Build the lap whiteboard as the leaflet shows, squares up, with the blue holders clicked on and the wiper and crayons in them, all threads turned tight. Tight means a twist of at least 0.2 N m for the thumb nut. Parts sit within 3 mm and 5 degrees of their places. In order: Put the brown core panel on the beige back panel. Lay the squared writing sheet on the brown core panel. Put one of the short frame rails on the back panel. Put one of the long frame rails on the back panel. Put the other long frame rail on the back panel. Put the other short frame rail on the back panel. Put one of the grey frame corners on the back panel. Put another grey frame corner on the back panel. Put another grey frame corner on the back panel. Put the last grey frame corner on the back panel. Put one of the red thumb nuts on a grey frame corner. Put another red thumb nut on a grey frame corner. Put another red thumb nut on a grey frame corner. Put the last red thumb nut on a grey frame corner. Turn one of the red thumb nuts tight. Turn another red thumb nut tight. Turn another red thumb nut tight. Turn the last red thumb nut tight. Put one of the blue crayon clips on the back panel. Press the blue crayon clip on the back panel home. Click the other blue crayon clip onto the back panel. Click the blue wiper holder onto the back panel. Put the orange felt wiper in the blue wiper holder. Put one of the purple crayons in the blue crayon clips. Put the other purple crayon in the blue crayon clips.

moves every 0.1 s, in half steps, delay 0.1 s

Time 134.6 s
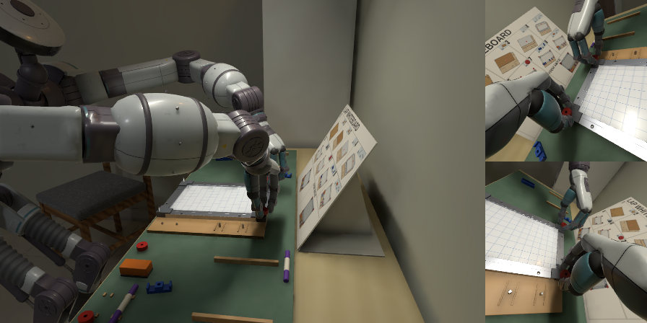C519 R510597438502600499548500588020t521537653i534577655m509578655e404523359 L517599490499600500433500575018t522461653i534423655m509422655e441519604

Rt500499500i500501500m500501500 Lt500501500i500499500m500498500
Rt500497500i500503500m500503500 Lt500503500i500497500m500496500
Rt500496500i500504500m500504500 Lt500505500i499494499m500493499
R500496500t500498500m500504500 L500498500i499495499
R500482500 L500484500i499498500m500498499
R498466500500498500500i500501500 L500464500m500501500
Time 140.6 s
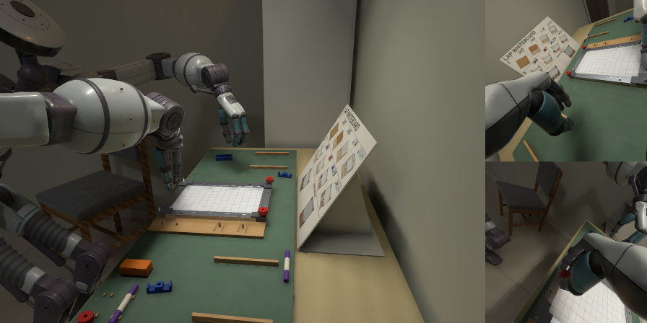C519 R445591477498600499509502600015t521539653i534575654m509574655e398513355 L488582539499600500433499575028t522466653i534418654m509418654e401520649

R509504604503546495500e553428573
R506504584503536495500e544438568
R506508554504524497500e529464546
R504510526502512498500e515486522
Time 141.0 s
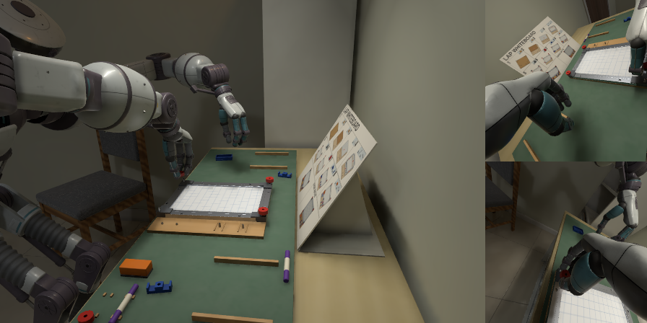C519 R447591497499600500536500593015t521539653i534575654m509574655e408501369 L488582540499600500433499575028t522466653i534418654m509418654e401520649

R501508510502506498500
R501504504
hold
hold
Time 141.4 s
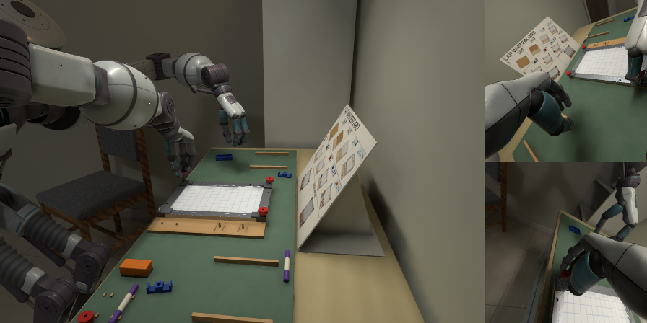C519 R447593499500600501540499592015t521539653i534575654m509574655e409501371 L488582539499600500433499575028t522466653i534418654m509418654e401520649

hold
hold
R500504502498500500500
R501510504496500501500
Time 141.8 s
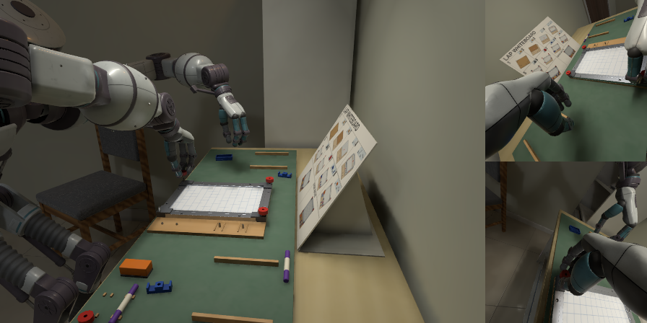C519 R447593499500600500540500592015t521539653i534575654m509574655e409501371 L488582539499600500433499575028t522466653i534418654m509418654e401520649

R501520504
R500526502
R500520500
hold
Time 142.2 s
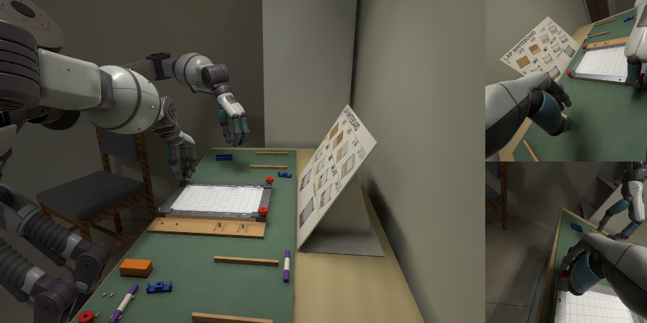C519 R447597500500600499540501592015t521539653i534575654m509574655e411503372 L488582539499600500433499575028t522466653i534418654m509418654e401520649

Rt499508498
hold
Rt499506499i500497499m500497499
Rt500502500i500499500m500499500
Rt501500500i500501500m500501500
Rt500499500
Ri500501500m500501500
Rt500499500i500501500m500501500
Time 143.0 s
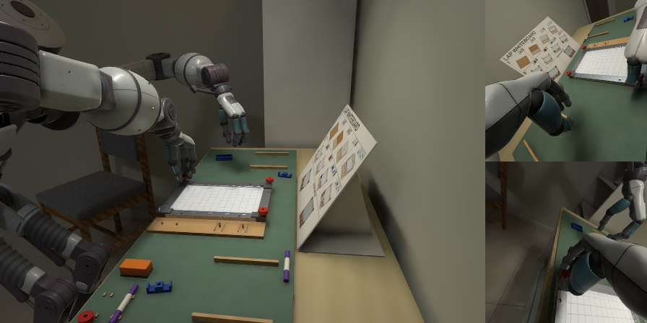C519 R447597500500600499540501592019t521537654i534577655m509576655e411503372 L488582539499600500433500575028t522466653i534418654m509418654e401520649

Rt500497500i500503500m500503500
Rt500495500i500506500m500507500
R500498500t500497500
R500484500t500499500i500503500m500503500
R499466496500502500500e487476496
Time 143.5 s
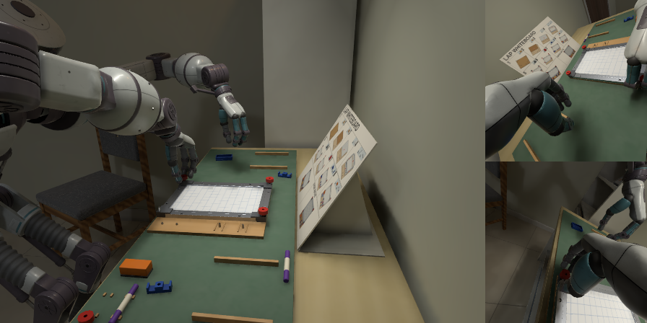C519 R447596500500600499540501592029t521533654i534582655m509582655e410503372 L488582539499600500433499575028t522466653i534418654m509418654e401520649

R497450480500508500500i500499500e471466480
R494444458500516500500e456478462
R489460423500528500500e434516420
R485482393500540500500
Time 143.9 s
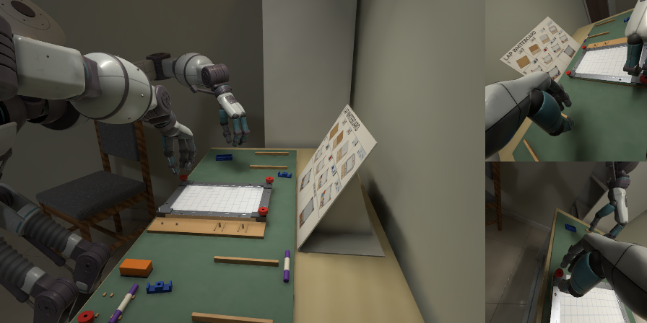C519 R446586492500600499550501587028t521534654i534582655m509582655e402500364 L488582540499600500433500575028t522466653i534418654m509418654e401520649

R486498375500548500500
R484498375500548500500e396538406
R482500375500548500500e393554412
R484500373498548500500e390550423
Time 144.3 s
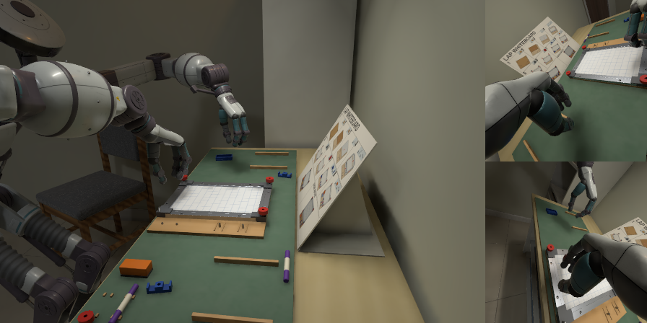C519 R442586466500600500576500565028t521534654i534581655m509582655e380509344 L488582539500600500433500575028t522466653i534418654m509418654e400520649

R484502373498548500500e387540433
R484502373498548500500e385536442
R484500375498548500500e388542451
R484500375498548500500e389554457
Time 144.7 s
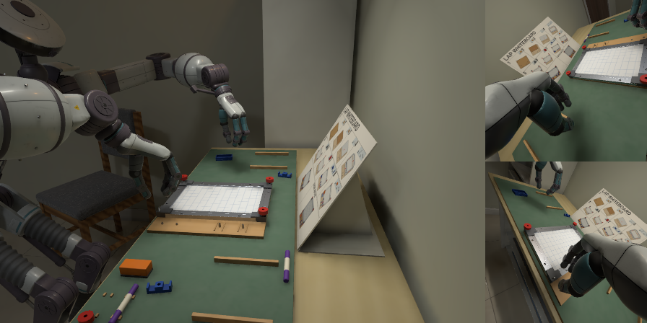C519 R439586440500600501593500536028t521534654i534581655m509582655e356518331 L488582539499600500433500575028t522466653i534418654m509418654e401520649

R484500373498548500500e390550467
R482502373498548502500e393546473
R484500375498546500500e398538482
R484502375498548500500e405534487
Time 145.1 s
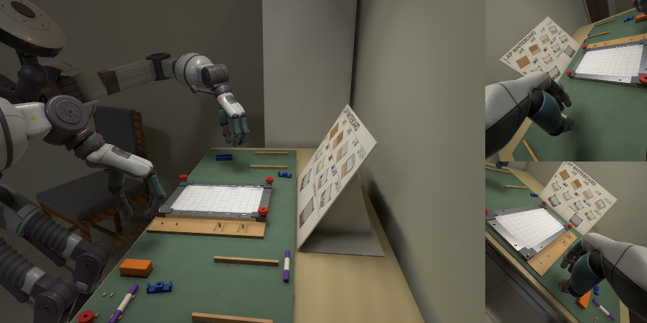C519 R436586414500600502600500503028t521534654i534581655m509582655e333528325 L488582539500600500433500575028t522466653i534418654m509418654e400520649

R484502373498548500500
R484500373498548500500
R484500373496548501500
R484502373496548501500
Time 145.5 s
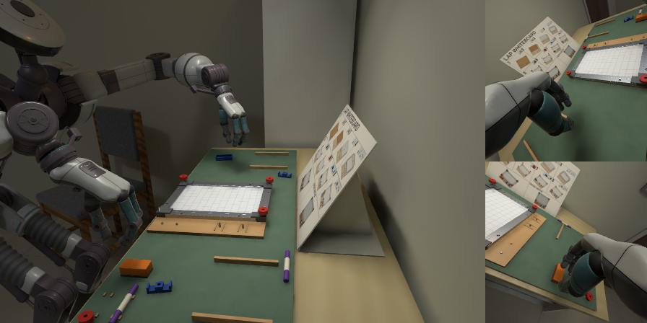C519 R432586389501600502595500469028t521534654i534581655m509582655e315535324 L488582539499600500433500575028t522466653i534418654m509418654e401520649

R486504375498548500500
R487510379498546500500
R489534405498536500500e469518506
R493556434496524501500e480516505
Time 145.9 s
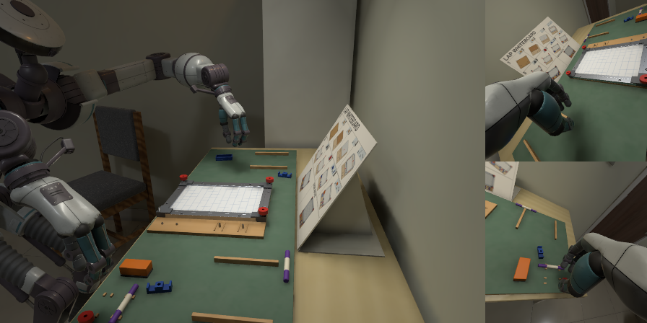C519 R429589365501600502581500442028t521534654i534581655m509582655e304539325 L488582539500600500433500575028t522466653i534418654m509418654e401520649

R497556468496512501500e492512503
R500538488498504500500
R500520500
R498512500
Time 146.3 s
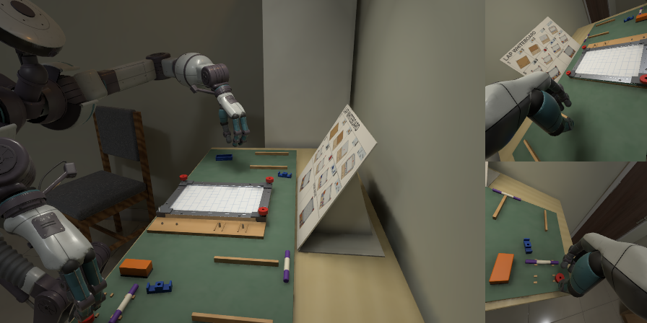C519 R429597361501600501578500438028t521534654i534581655m509582655e303540326 L488582539499600500433499575028t522466653i534418654m509418654e401520649

hold
hold
hold
R502506500
R504516499
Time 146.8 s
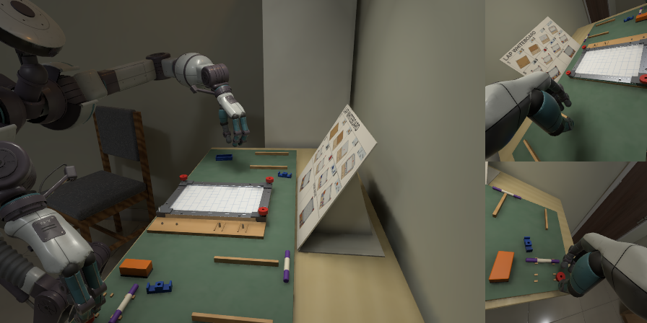C519 R429598361501600501578500438028t521534654i534581655m509582655e303540326 L488582539499600500433499575028t522466653i534418654m509418654e401520649

R504526499
R502530500
R500526500
R498516498498502500500
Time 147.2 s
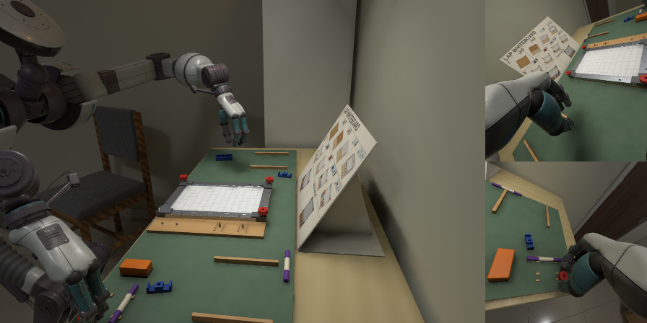C519 R429603361501600501578500438028t521534654i534581655m509582655e304540325 L488582539499600500433499575028t522466653i534418654m509418654e401520649

R498508500
R500504500500500500500
hold
Rt501500500
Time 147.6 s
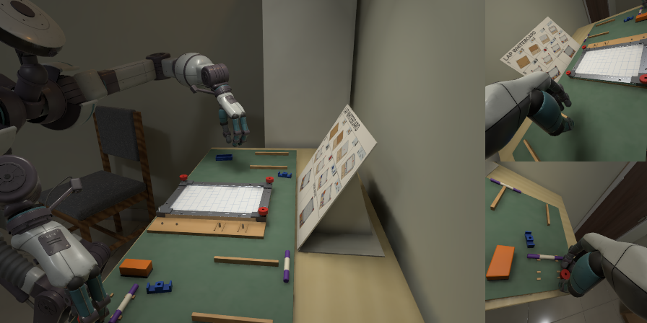C519 R429604361501600500578500437027t521534654i534581655m509582655e304540325 L488582539499600500433500575028t522466653i534418654m509418654e401520649

Rt501503500i500498500m500498500
Rt500506500i500495500m500494500
Ri500495500
Rt500507500i500495500m500494500
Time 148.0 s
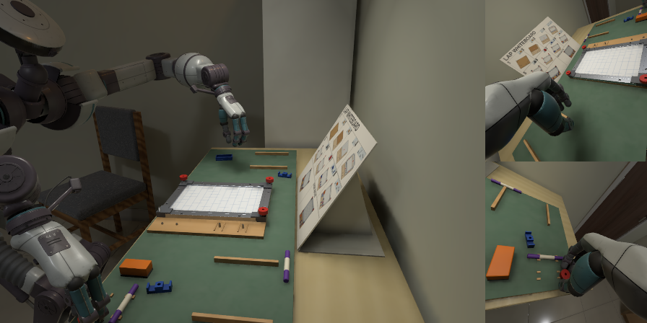C519 R429604361501600501578500437022t521535654i534578655m509577655e304540325 L487582540499600500433500575028t522466653i534418654m509418654e401520649

Rt501508499i500494500m500494500
Rt501509499i500494500m500494500
Rt501507498i500499499m500499499
Rt501510497i499499499m500499498
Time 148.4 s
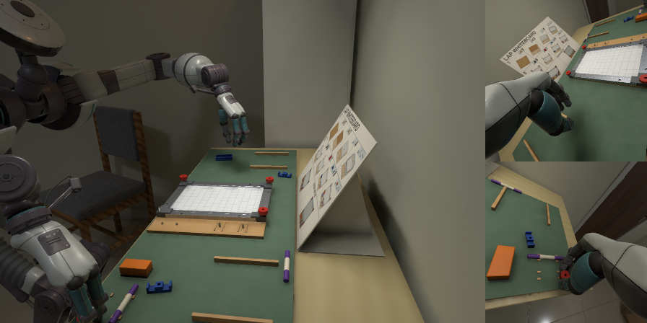C519 R429604361501600501578500437017t521536655i534574655m509573656e304540325 L487582539499600500433500575028t522466653i534418654m509418654e401520649

R500502498t501513497i499498499m500498498
R500488498i499496499
R500468502t500510498m500496499
R502446512500494500500i499494498m500495498
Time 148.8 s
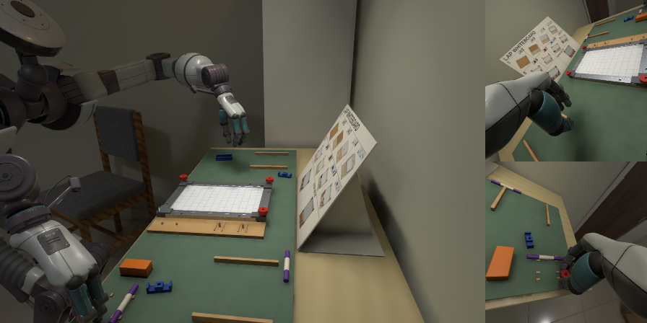C519 R429602360501600500578500437016t521539654i534576655m509575655e304540325 L488582539499600500433499575028t522466653i534418654m509418654e401520649

R504436528500484500500t500508498
R507448564500462500500
R511470595500442500500
R514490615500432500500
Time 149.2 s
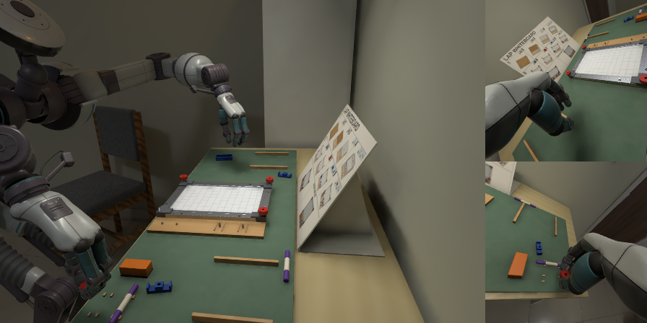C519 R430591372501600500591499458016t521538654i534575655m509574655e305539325 L487582539499600500433499575028t522466653i534418654m509418654e401520649

R515496621500428500500
R515500621502426502500
R515500621504426501500
R515502621504428499500e570474498 Le500500498
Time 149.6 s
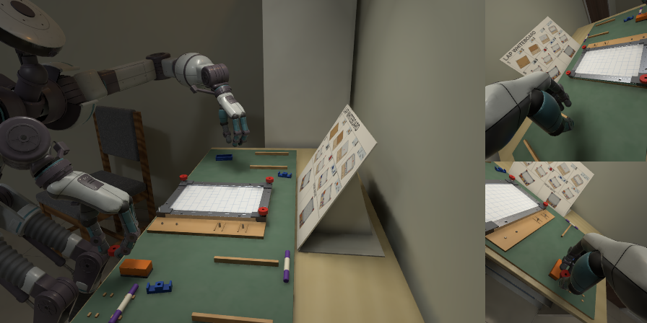C519 R433591397500600499600500508016t521538654i534575655m509574655e316535324 L488582539499600500433499575028t522466653i534418654m509418654e401520649

R515502621504428499500e583466502 Le500500498
R515500623502426500500e596462505
R515500623502426502500e606462509
R515500621504426501500e618460522
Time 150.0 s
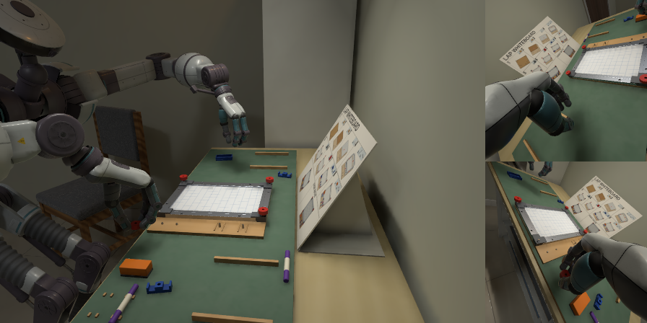C519 R436591422500600499583500556016t521538654i534575655m509574655e335528325 L488582539499600500433499575028t522466653i534418654m509418654e401520649

R515500619504428501500
R513502609504436499500
R511506593504446499500
R508510559502464502500
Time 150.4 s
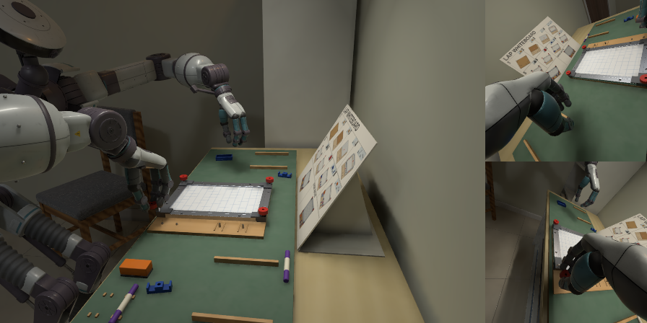C519 R439591444501600500550500587016t521538654i534575655m509574655e359522331 L488582539499600500433499575028t522466653i534418654m509418654e401521649

R504510532502480502500
R502508514502492500500
R499506506502496500500
hold
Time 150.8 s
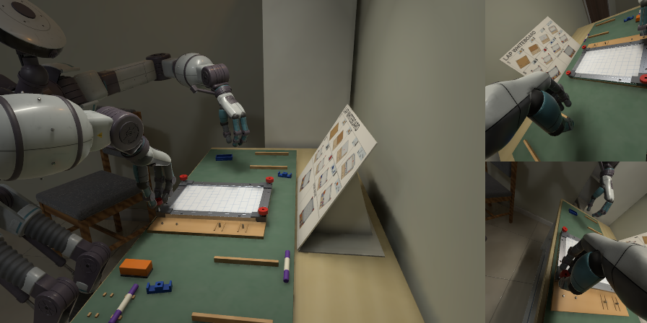C519 R439593448500600500541499591016t521538654i534575655m509574655e365522333 L488582539499600500433499575028t522466653i534418654m509418654e401521649

hold
hold
R501504504
R501510506498498500500
R501520504e513498506
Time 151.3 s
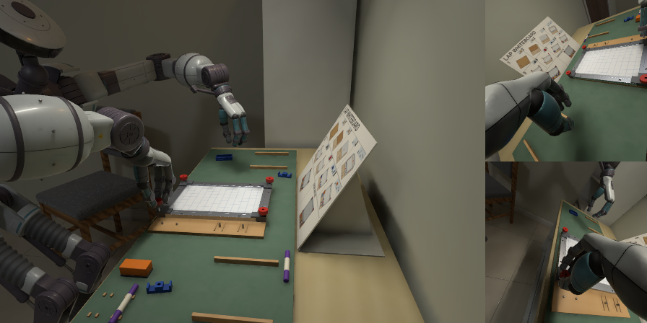C519 R440593449500600501541499591016t521538654i534575655m509574655e366522334 L488582539499600500433500575028t522466653i534418654m509418654e401521649

R500526502e509498505
R500518500e502502500
hold
hold
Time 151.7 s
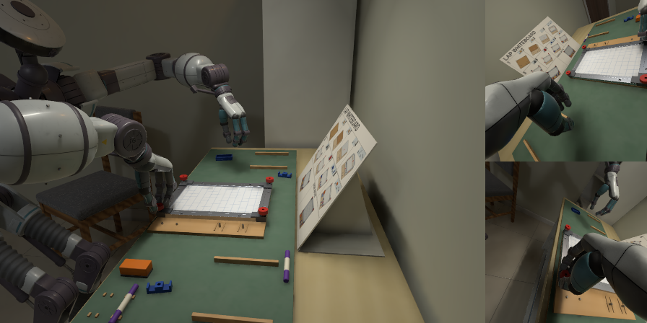C519 R440597449500600500540500592016t521538654i534574655m509574654e367523334 L488582539499600500433499575028t522466653i534418654m509418654e401520649

R500502500
Rt500507498i499497499m500497499 L498500498500502500500t500498500i500501500m500502500
Rt500502500i500499500m500499500 L488502488500510498500i501500500m500501500
Rt500499500i500501500m500501500 L474504473500522498500t500495499i500502500m500502499
L455506454500536500500t500498500i500502500m500502500
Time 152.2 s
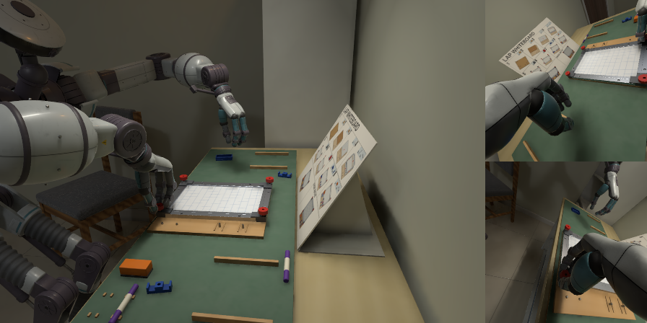C519 R440597449500600500540500592017t521537654i534575655m509574655e367523334 L486583538500600500437500578025t522465653i534419654m509419654e401521648

Rt500499500i500501500m500501500 L439508438500548500500t500498500i499501500m500501500e520500487
Ri500501500m500502500 L425510426498558500500t500501500i500501500e529500480
Rt500497500i500504500m500504500 L418510421498562500500t500499500e538498470
Ri500506500m500506500 L418510419498564502500t500501500m500501500
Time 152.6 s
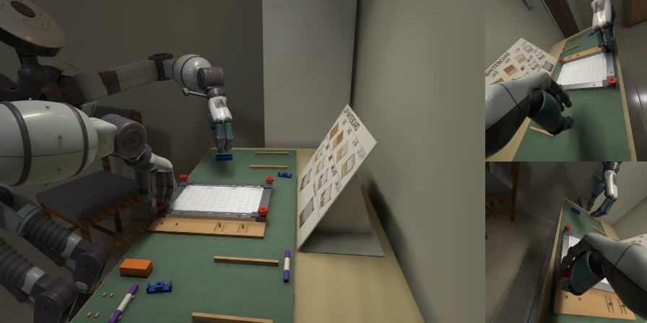C519 R440597449500600500540500592020t521536654i534576655m509576655e367523334 L473584525501600500468501595022t522463653i533420654m509420654e407520645

R500500500t500499499i500504500 L416512417498566502500
R502488500502498500500m500502500 L417512417498566502500
R500484498502496500500t500501499 L420518420498562502500e565506442
R499488496502496498500t500501500 L434534437498550502500e555508448
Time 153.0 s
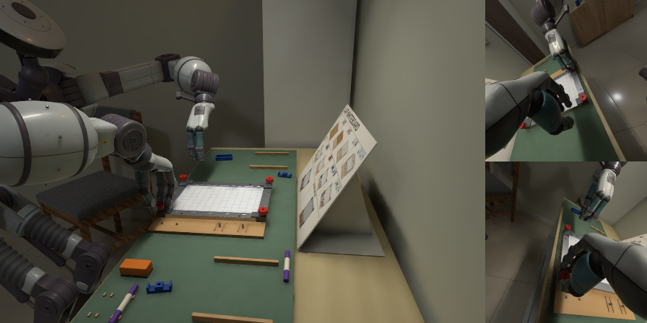C519 R440596449500600501539499592026t521534653i534581655m509581655e366523334 L456587508501600499513501599022t522463653i534421654m509421654e418522635

R499496496502496498500 L453546454498536502500
R500502498502496500500 L477546477500520502500
R502498500502496500500 L493532491
R500498500 L500516500
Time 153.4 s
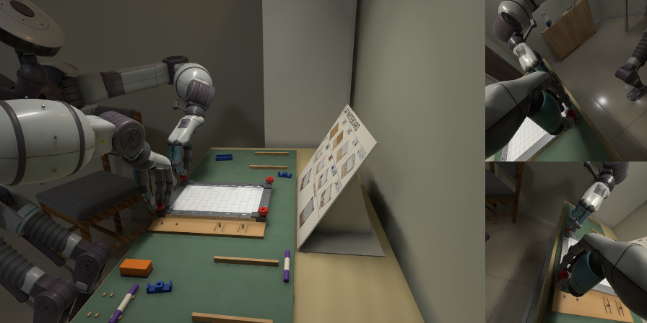C519 R440595449501600502536498593025t521535654i534581655m509581655e365523334 L448595500500600499535501594022t522463653i534421654m509421654e425525629

L498508500
hold
hold
hold
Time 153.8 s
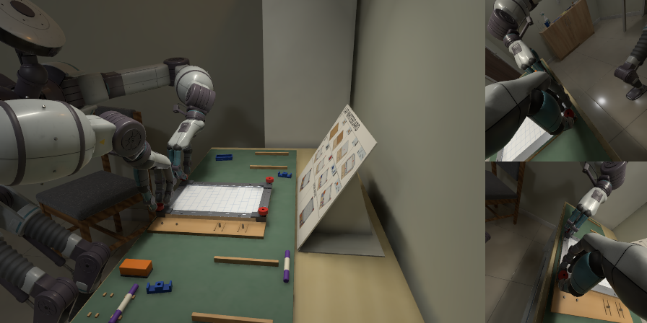C519 R440595449501600502536498593025t521535654i534581655m509581655e365523333 L447596500500600499535501594022t522463653i534421654m509421654e425526629

R503504510t500502500i500498500m500498500 L497504490
R505506520t501504499m500498499 L495506480
R493504523t500502500m500499500 L507506477
R478502517 L522502483t500497500e516496482
